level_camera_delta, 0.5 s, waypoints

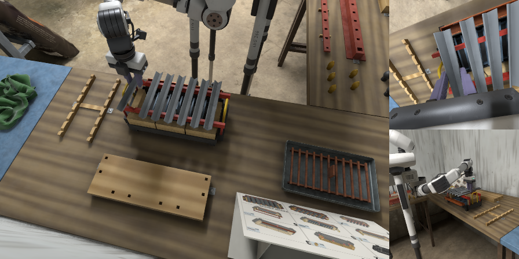R -220 600 513, -1 100 -1, 95 1 -31, 27. Base. Camera 770, -2 88 48, 100 3 0

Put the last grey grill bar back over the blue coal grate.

R512535505501491499491 B500500500
